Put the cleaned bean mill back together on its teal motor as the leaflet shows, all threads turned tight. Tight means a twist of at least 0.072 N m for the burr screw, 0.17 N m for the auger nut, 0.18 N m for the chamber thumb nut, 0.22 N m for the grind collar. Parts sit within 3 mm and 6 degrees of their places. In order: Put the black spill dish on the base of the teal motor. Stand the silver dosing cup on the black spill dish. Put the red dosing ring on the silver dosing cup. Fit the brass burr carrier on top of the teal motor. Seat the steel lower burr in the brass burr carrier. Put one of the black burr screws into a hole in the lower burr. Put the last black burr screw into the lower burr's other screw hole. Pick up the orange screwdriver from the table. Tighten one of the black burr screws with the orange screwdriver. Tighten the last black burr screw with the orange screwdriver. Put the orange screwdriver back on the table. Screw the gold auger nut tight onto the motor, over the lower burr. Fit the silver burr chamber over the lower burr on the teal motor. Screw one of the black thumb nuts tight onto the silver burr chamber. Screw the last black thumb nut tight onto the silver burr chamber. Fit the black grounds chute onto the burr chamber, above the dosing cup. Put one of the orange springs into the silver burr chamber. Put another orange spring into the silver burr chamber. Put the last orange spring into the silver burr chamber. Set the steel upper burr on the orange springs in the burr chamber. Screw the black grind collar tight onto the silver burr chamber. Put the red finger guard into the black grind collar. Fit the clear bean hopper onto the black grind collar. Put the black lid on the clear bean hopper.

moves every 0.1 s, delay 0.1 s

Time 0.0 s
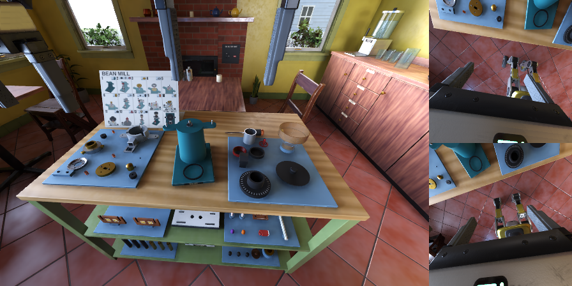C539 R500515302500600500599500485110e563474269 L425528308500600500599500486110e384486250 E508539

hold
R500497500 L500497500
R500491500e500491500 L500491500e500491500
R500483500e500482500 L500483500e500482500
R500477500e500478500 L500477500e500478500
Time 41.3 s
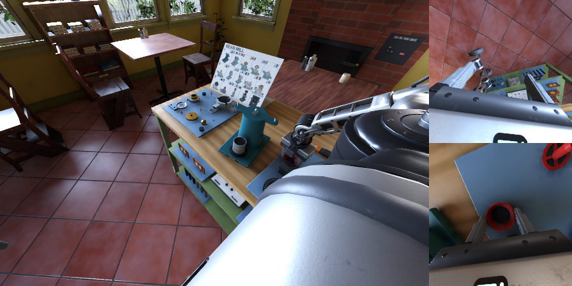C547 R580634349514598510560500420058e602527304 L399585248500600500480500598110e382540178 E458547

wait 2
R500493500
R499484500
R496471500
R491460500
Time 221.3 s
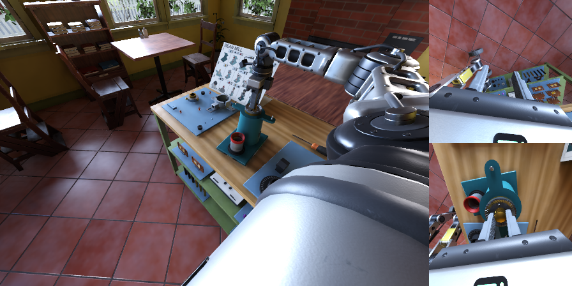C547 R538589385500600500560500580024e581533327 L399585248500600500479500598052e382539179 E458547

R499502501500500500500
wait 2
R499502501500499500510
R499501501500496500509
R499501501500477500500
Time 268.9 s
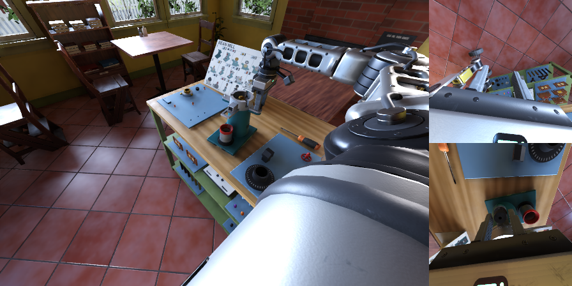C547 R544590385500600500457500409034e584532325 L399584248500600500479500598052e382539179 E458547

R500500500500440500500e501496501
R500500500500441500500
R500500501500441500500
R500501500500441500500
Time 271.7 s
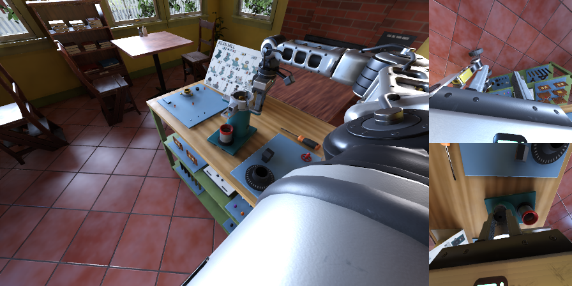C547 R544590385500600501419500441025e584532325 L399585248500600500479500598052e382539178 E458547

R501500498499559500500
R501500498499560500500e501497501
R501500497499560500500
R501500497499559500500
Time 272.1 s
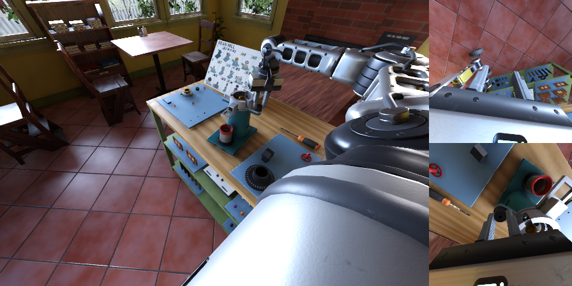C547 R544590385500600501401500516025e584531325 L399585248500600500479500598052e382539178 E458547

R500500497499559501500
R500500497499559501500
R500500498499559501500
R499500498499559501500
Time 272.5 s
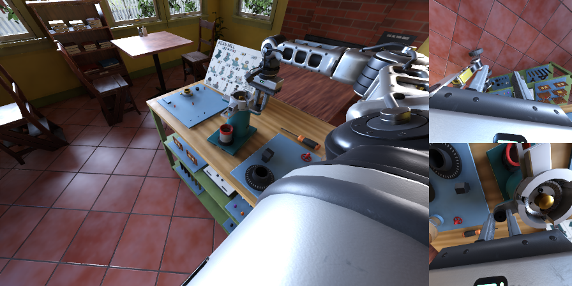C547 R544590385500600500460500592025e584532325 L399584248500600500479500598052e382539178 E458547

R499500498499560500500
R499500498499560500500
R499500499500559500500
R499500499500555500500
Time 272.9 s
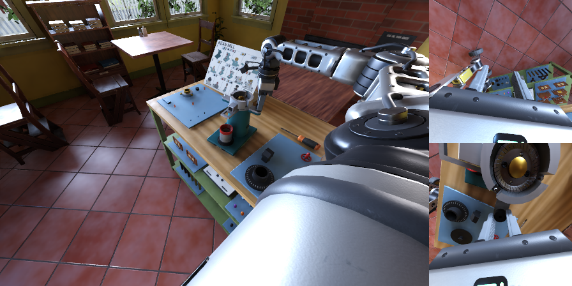C547 R544590385500600500537500593025e584532325 L399584248500600500479500598052e382539179 E458547

R499500499500534501500
R499500500500512501500
hold
hold
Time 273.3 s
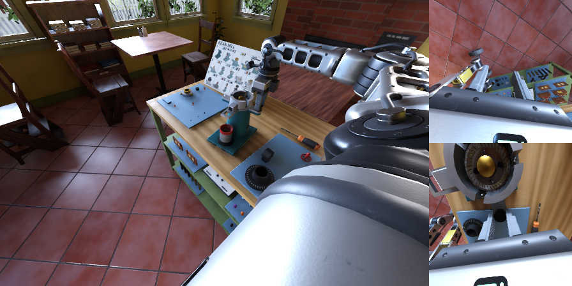C547 R544590385500600500563500577025e584532325 L399584248500600500479500598052e382539179 E458547

R499500500499500500510
hold
hold
hold
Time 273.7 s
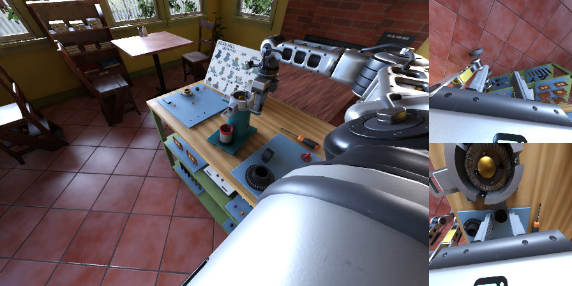C547 R544590385500600499563500577035e584532325 L399585248500600500479500598052e382539179 E458547

R501500500500496500500
R501500500500477500500
R500500500500456501500
R500500500500447501500
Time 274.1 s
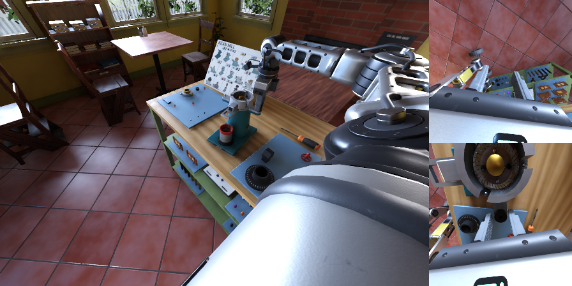C547 R544590385499600499524501597035e584532325 L399584248500600500479500598052e382539179 E458547

R500500500501445500500
R500500500501445500500
R500499500500445500500
R500500500500445500500
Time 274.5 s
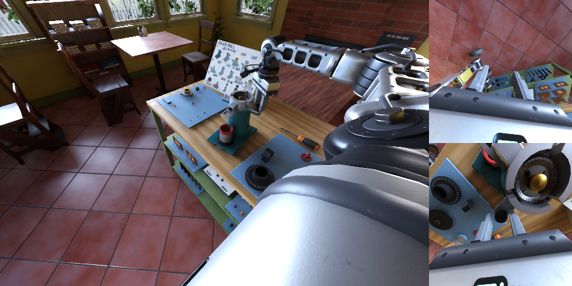C547 R544590385500600500453500588035e584532325 L399584248500600500479500598052e382539179 E458547

R500500500500445500500
R500500500500445500500
R500500500500445500500e501496500
R500500500501445500500
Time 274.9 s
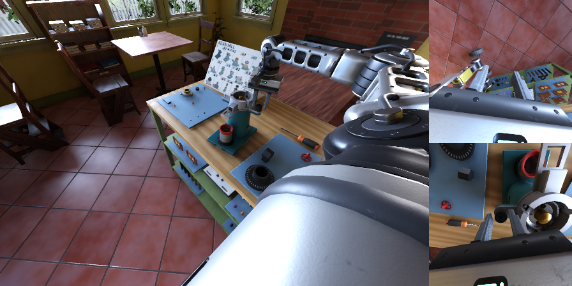C547 R544591385500600499403500525035e584532325 L399585248500600500479500598052e382539179 E458547

R500500500501445501500
R501501500500445500500
R500500500500445500500
R500500500500445500500
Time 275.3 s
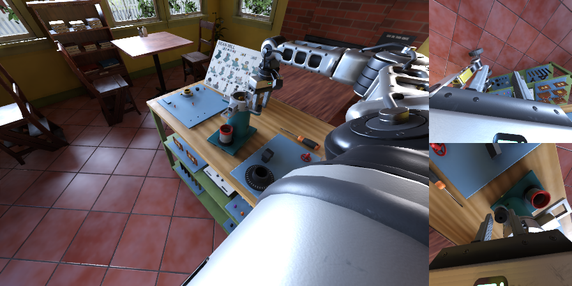C547 R544591384500600500423500437035e584532325 L399585248500600500479500598052e382539179 E458547

R500500500500445500500
R500500500500445500500
R500500500500445500500
R500500500500445500500
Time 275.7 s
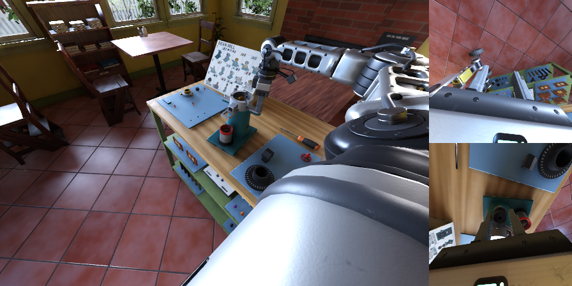C547 R544591385500600500495500400035e584532325 L399585248500600500479500598052e382539179 E458547

R500500500500445500500
R500500500500445500500
R500500500500445501500
R500500500500445501500
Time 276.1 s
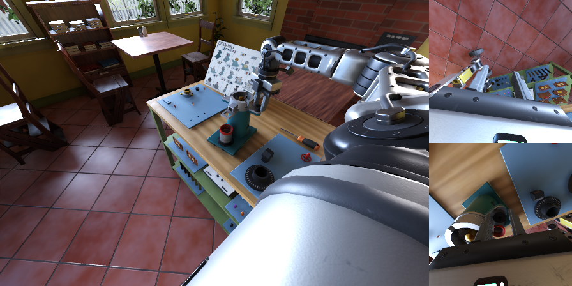C547 R544591385500600500563500422035e584532325 L399585248500600500479500598052e382539178 E458547

R500500500500445500500
R500500500500445500500
R500500500500445500500
R500500500500445500500
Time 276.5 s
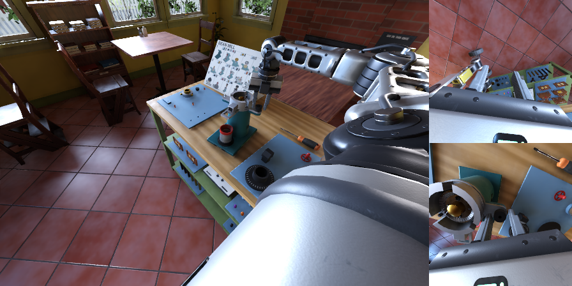C547 R544591385499600500600501494035e584532325 L399585248500600500479500598052e382539179 E458547

R500500500500448500479
R500500500500468500500
R500500500500489500500
hold
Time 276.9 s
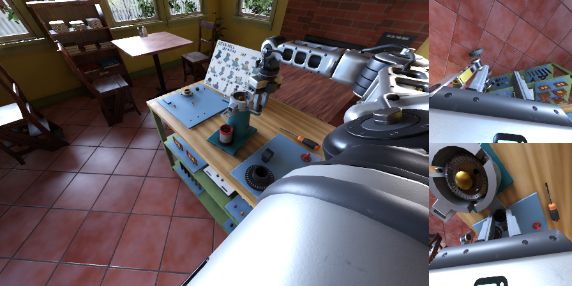C547 R544591385500600500591501542025e584532325 L399585248500600500479500598052e382539179 E458547

hold
hold
R500500500500523500500
R500500500500546500500
R500500500500555500500
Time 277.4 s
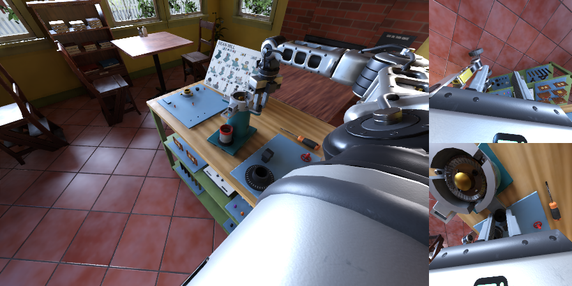C547 R544591385500600500598501520025e584532325 L399585248500600500479500598052e382539179 E458547

R500500500500555500500
R500500500500555500500
R501500500500555500500
R501500500500555500500
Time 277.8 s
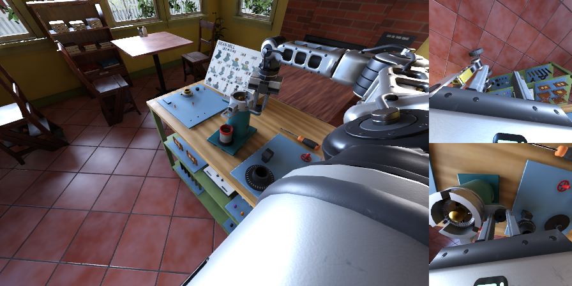C547 R544591385499600500574501433025e584532325 L399585248500600500479500598052e382539178 E458547

R501500500500555500500
R501500500499555500500
R501500499499556500500
R502500499499556500500
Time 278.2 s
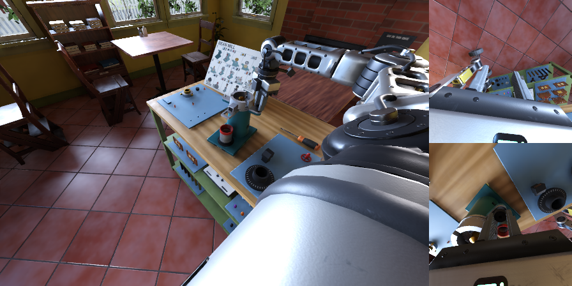C547 R543591385499600500511500401025e584533325 L399585248500600500479500598052e382539178 E458547

R502500499499555500500
R502500499499555500500
R501500498499555500500
R501500498499555500500
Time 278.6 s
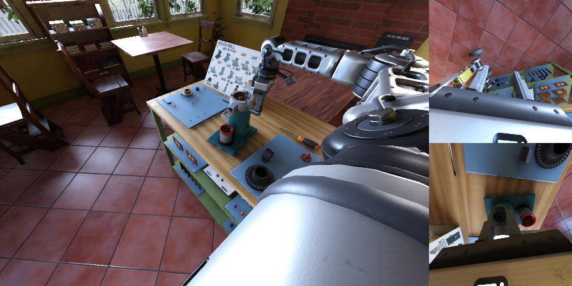C547 R544591385499600501433500425025e584533325 L399585248500600500479500598052e382539178 E458547

R501500498499555500500
R501500498499555500500
R501500498498555500500
R501500497499555501500
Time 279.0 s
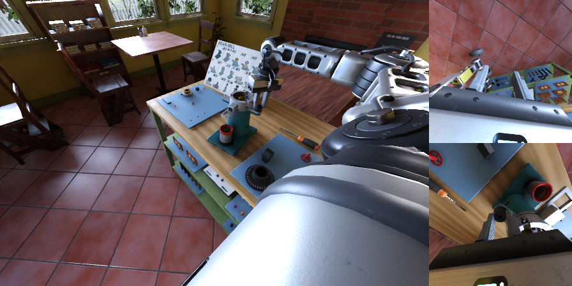C547 R544591385500600501400500499025e584533325 L399585248500600500479500598052e382539178 E458547

R500500497499555501500
R500500498499555501500
R500500498499555500500
R500500498499555500500
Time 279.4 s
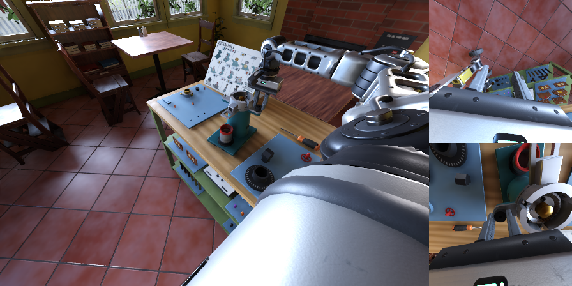C547 R544591385500600501432500573025e584533325 L399585248500600500479500598052e382539178 E458547

R499500498499555500500
R499500498499555501500
R499500498499555501500
R499500499499555500500e500497501
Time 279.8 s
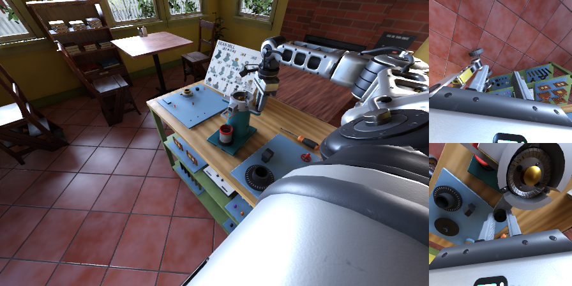C547 R544591385500600500509500600025e584533325 L399585248500600500479500598052e382539178 E458547

R499500499499551500500
R499500499499532500500
R499500499499512501500
hold
